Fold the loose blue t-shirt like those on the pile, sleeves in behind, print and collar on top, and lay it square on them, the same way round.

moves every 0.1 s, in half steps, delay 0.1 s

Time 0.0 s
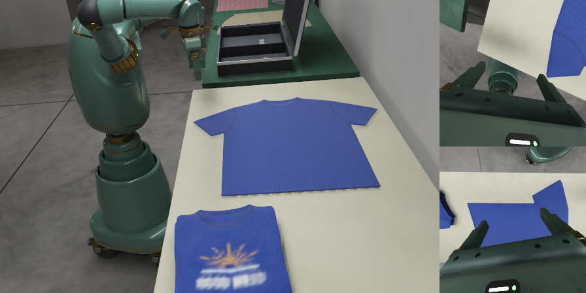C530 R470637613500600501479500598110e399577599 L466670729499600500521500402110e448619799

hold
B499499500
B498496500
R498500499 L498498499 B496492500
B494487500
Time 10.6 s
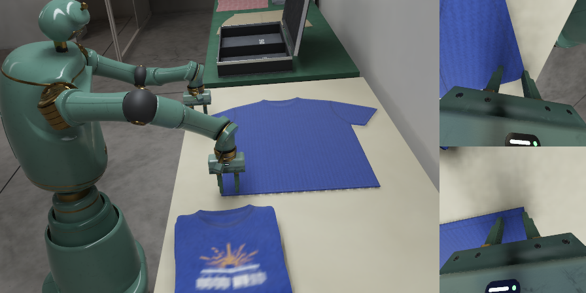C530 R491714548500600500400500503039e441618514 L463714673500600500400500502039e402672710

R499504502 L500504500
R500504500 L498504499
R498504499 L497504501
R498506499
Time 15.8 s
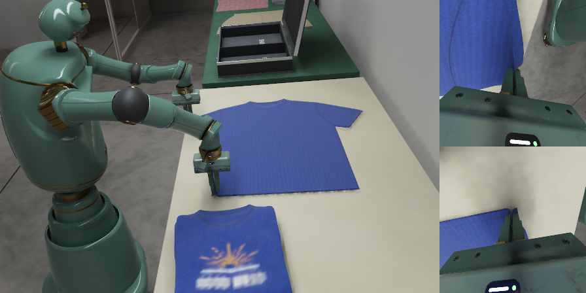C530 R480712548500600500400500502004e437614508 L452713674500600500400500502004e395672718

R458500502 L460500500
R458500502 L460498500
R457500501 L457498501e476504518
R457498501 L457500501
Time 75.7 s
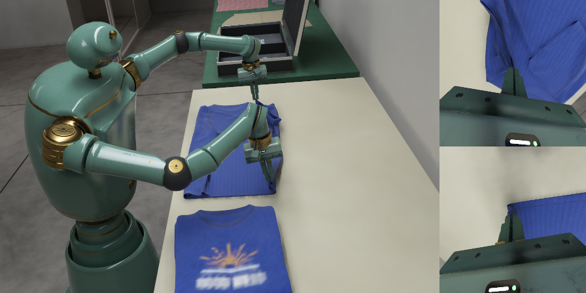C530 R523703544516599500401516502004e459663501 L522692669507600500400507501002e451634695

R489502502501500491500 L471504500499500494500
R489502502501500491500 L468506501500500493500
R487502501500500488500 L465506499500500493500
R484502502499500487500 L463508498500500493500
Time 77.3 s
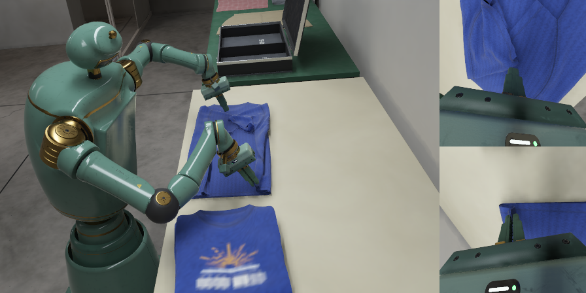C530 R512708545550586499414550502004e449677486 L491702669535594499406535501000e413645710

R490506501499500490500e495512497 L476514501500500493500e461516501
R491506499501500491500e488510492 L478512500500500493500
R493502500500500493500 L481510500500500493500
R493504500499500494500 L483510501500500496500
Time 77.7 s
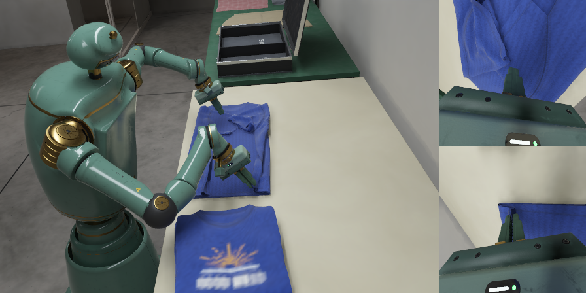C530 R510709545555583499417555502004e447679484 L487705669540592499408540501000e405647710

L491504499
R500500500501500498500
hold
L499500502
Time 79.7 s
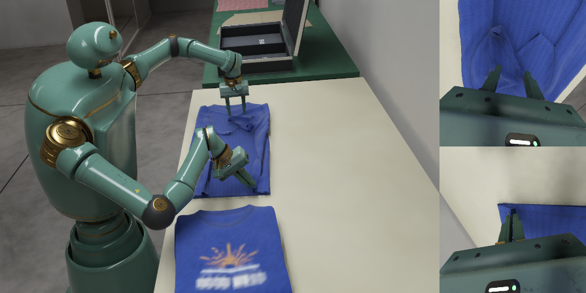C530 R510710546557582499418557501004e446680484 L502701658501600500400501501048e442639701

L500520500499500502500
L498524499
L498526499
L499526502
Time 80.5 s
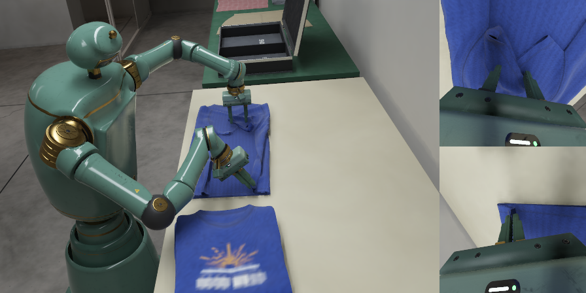C530 R510710546557582499418557501004e446680484 L503711657500600500400500501048e445640699

hold
hold
L500504500
L500510500
L500512500
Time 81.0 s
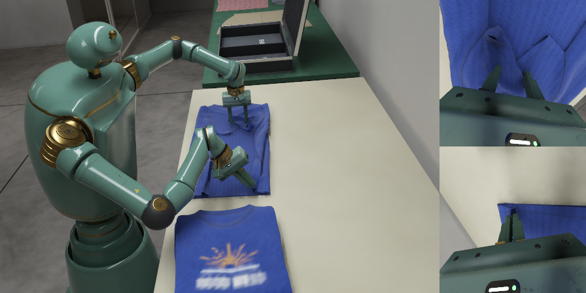C530 R510710546557582499418557501004e446680484 L503712657500600500400500501048e445641699

L500510500
hold
hold
L498500499
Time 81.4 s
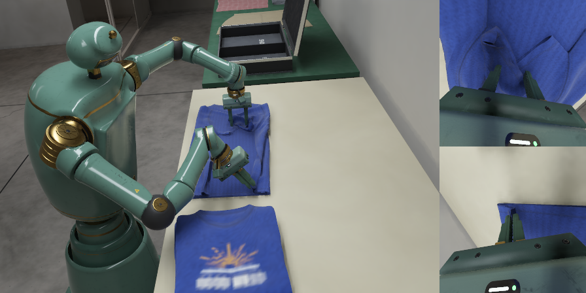C530 R510710546557582499418557501004e446680484 L503714657500600500400500501048e446641699

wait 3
L496500500
L493500500500500500493
L492500502
L493500500500500500494
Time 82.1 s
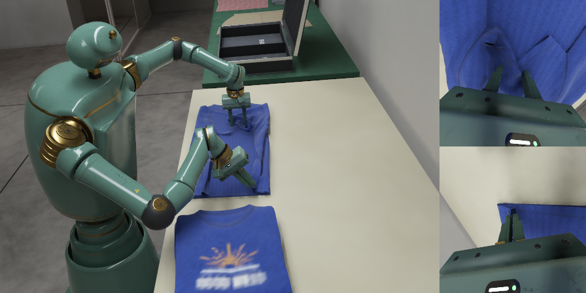C530 R510710546557582499418557501004e446680484 L502714657500600500400500502041e445641699

L493500500
L493500500500500500494
L490500501
L490500501500500500493
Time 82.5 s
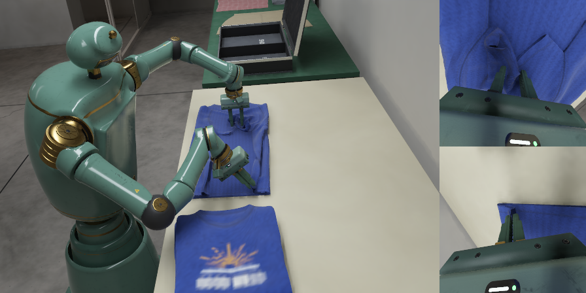C530 R510710546557582499418557502004e446680484 L501714657500600500400500502029e444641700

L493500500
L493500500500500500495
L491500499
L491500499500500500493
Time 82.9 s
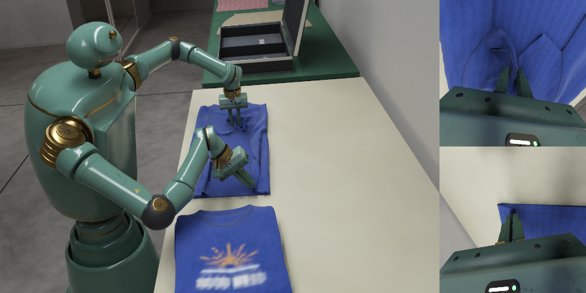C530 R510710546557582499418557501004e446680484 L499714657500600500400500502018e443641700

L493500500
L492500502500500500496
hold
L496500500
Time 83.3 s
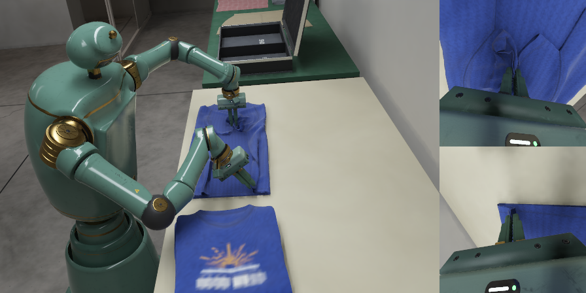C530 R510710546557582499418557501004e446680484 L498714658500600500400500502006e442642701

hold
hold
L497500501
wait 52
L500494500
L498488499
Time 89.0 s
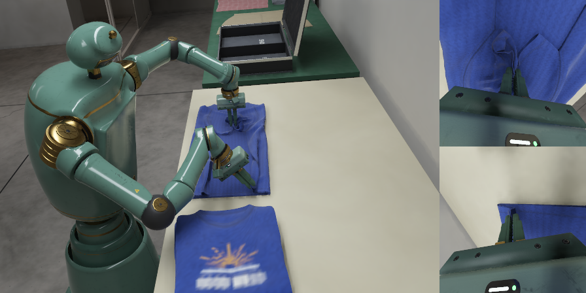C530 R510710546557582499418557501004e446680484 L497714657500600500400500502006e441642701

L497480501
L496476500
L496472500
L496472500
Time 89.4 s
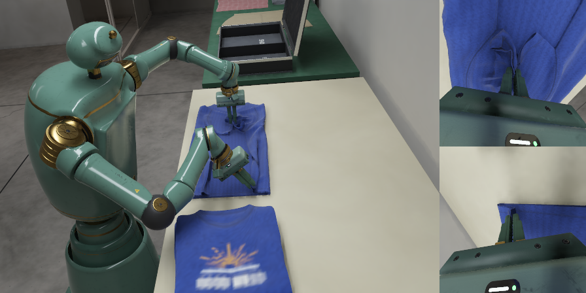C530 R510710546557582499418557501004e446680484 L497710657500600500400500502006e440641702

L491474499
L488476500
L490480501
L492486497
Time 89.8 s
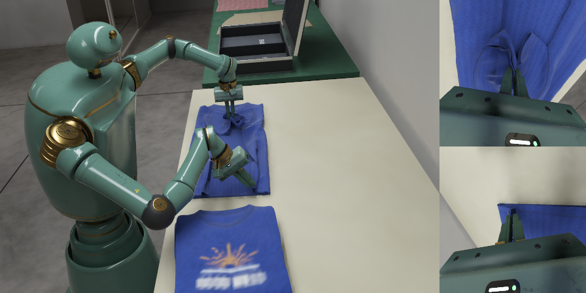C530 R510710546557582499418557501004e446680484 L495705657500600500400500502006e439640703

L494492498
hold
hold
hold
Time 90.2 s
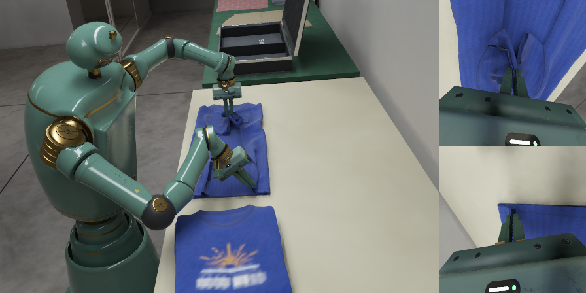C530 R510710546557582499418557501004e446680484 L494703657500600500400500502006e438640703

hold
R498500499500500500500 L500506500499500497500
R498500499499500502500 L498514499500500493500
R500500500501500503500 L497518501501500491500
L497518501499500490500
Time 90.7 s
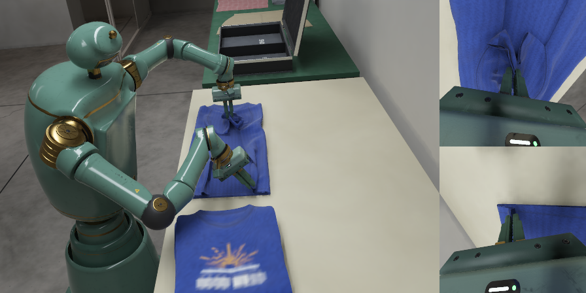C530 R510710545557582499418557501004e446680484 L494704657503600500400503502006e437640703

R500498500501500503500 L498516499500500488500
R497498501500500504514 L498512499500500488500
R497500501500500504503 L497508501499500490500
R497500501500500504500 L496504500500500493509
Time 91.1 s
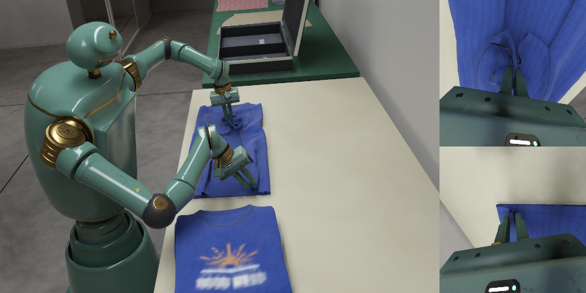C530 R510710546554584499416554502018e446680484 L494708657511599500401511501006e434642704

R497498501499500509496 L496502500
R496498500500500512520 L496500500499500497511
R496500500501500513500 L494500501
R496500500500500514505 L494500501500500500504
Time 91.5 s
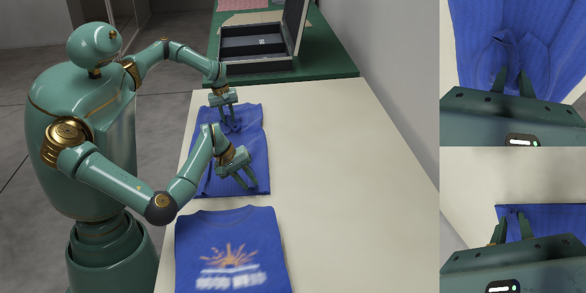C530 R509710546548588499412548501025e447679485 L493709657514599500401514501026e432642705

R494500498501500517500 L493500500501500503500
R490500501500500519500 L488500500500500504500
R481502500500500522500 L481498500500500504500
R474502500501500524500 L476498501501500506500
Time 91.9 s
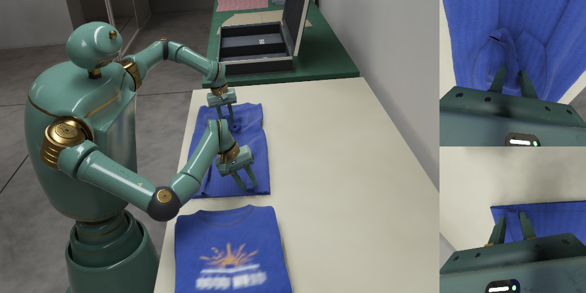C530 R507710546536593499407536501030e449676487 L491709657512599500401512501030e431642706

R468502498500500526500 L471498500500500507500
R464504501500500526500 L469500499500500507500
R464502501501502524500 L471500500500502507500
R467500500499500523500 L474498500
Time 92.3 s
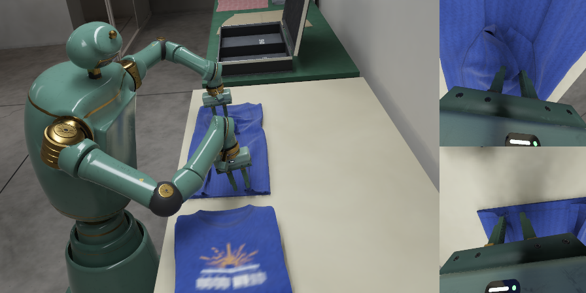C530 R501711546520598500402520501030e451673487 L486709657508600500400508502030e429642706

R469498499500500519500 L476496501500500504500
R473492502500500512503 L478492500501500506503
R477486499500500507503 L481486500501500506500
R478480500500500507500 L483480501500500504500
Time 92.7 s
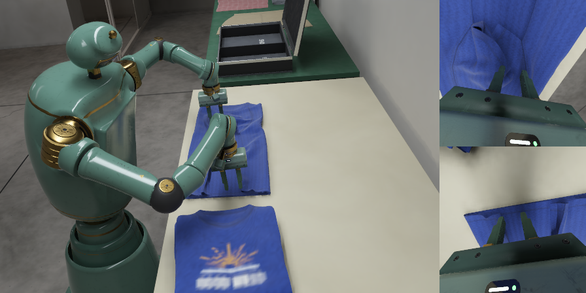C530 R494710546506600499400507501033e452669486 L480708658504600500400504502033e426642707

R478478500500500507500 L484476499
R478476500501500506500 L486474500500500504500
R481476500501500506500 L486474500
R484476499500500504500 L488476500501500503500
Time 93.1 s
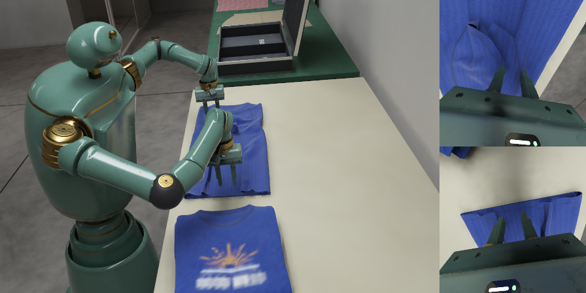C530 R489705546502600500400502502033e453665484 L477703658501600500400501502033e424642708

R490484501 L493486500
hold
hold
hold
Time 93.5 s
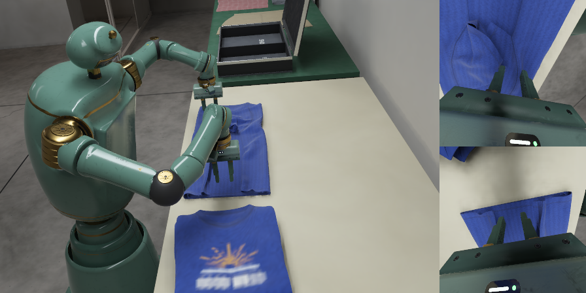C530 R488703546501600500400501502033e454662484 L476700658501600500400501502033e423642708

R494498501502506501500 L506494487500504500500
R490496501502510501503 L513490475500510500503
R489496498500512500500 L519490467500514500500
R488496500500514500500 L521488464500516500500
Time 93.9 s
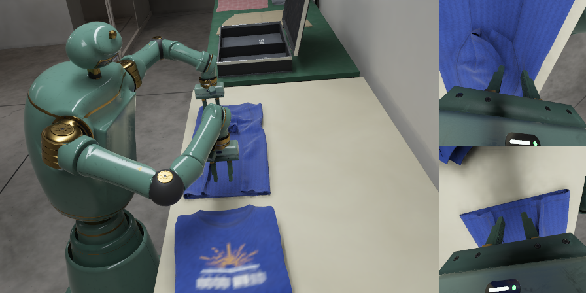C530 R487702546500600500400500507036e454661483 L478699654500600500400500507036e427641707

R487496501500516500500e499498497 L523488460500518500500e550484482
R487494501500518500500 L525488454500520500500
R486496500500520500500 L527486451500522500500
R484496499500522500503 L529488445500524500503
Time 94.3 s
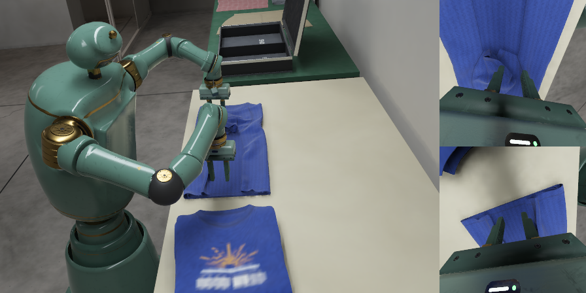C530 R484701546500600500402500519036e454660482 L483697645500600500402500521036e437638703

R483496501500522500500 L531488441500526500500
R483494501500524500500 L531488437498528499504
R480496501500526500500 L531490434498528499500
R480496501500526500500 L532492432500530500500
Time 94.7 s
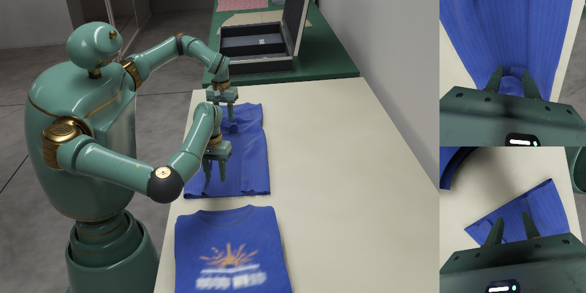C530 R481701546500600500407500537039e454657480 L490694632500600500408500540040e451635695

R480496501500528500500 L532492428500530500500
R480498501500528500503 L532492425498532499503
R480498501502528501500e497494493 L531494422498534499500
R480498501502530501500e497496493 L528496423499532497500
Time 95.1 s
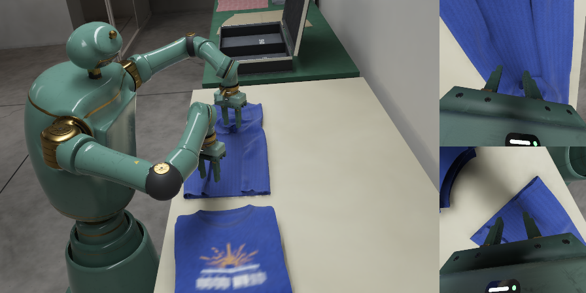C530 R476700547500600500417500555042e454654479 L497693616499600500421499561043e464634683

R479498503500530500500 L529498421501532498500
R479498503500530500503 L528498420500534500500
R480498501501530498500 L525500421500532500500
R480498501501530498500 L524504423503530499503
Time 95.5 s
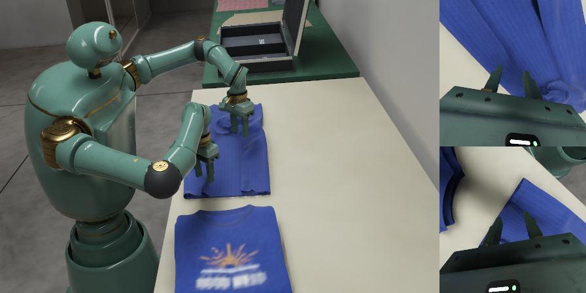C530 R472700547500600500432500573045e454652478 L504693599499600501438499579043e475634667

R479498503502530501500 L524506423503530499500
R482500503503530502500 L523510424503530499500
R482502503503532502500 L522512426503530499500
R482504503504532500503e495502492 L520514428503528499500
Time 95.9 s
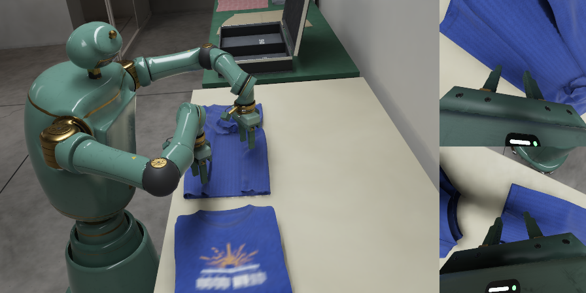C530 R468700548500600501450499587045e453649477 L509695582499600504458496591046e481636649

R482506505504532500500e495508492 L518516431503526499500
R483506504506530502500 L516518434503526499503
R483508504506528502500 L516518439503524499500
R486508503504526500500 L514516442501522498500
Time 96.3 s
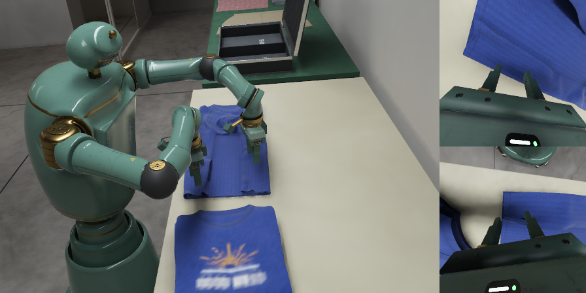C530 R465702548499600505472495596048e452649475 L513699567499600506477493597049e483640631

R488508504503524502500 L513516447501520498500
R489508502503524502500 L511518450501520498500
R489508502503520499500 L509516456503518499500
R489506502503518499500 L509514460503516499500
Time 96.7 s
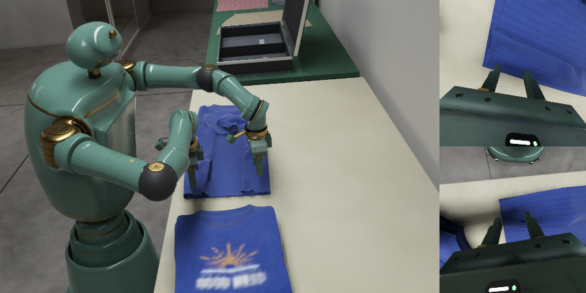C530 R462704549499600507491493599048e452650474 L515702555499600508492492599049e482644616

R491504503502516501500 L507514467501514498500
R494504501502512501500 L506512473500510500500
R496502502503508499500 L504506486500506500500
L500500496
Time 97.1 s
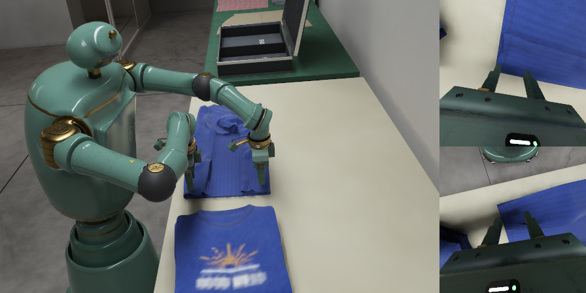C530 R461705549500600509501491600048e451650473 L516705548499600509502491600049e478647605

R497498501500500500500 L500498500
hold
R500500500
R499504497 L497504498
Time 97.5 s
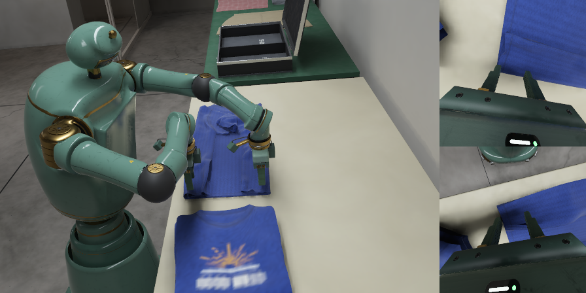C530 R461705549500600509502491600048e451650473 L517705548500600509502491600049e478647604

R499510497 L496508495
R498514496 L495512492
R498516496 L497516491
R498518496 L497518493
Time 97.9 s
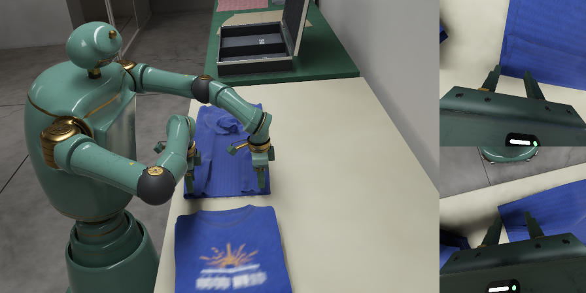C530 R461707549500600509502491600048e450652472 L516708546500600509502491600049e477648603

R499518497 L497518493
R501518498 L498520496
R500518500 L498518499
R499516502 L498516499
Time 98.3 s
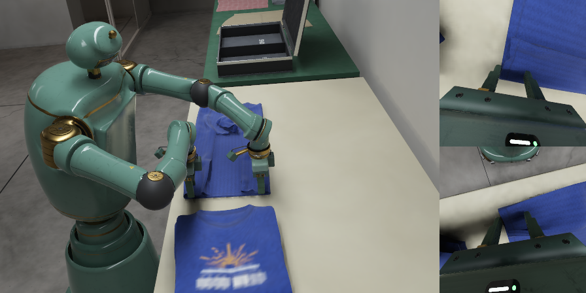C530 R461711548500600509502491600048e450655472 L516711545500600509502491600049e476650601

R497514501 L500514500
R498512499 L499512502
R500508500e497514501 L499508502
R500508500 Le502496501
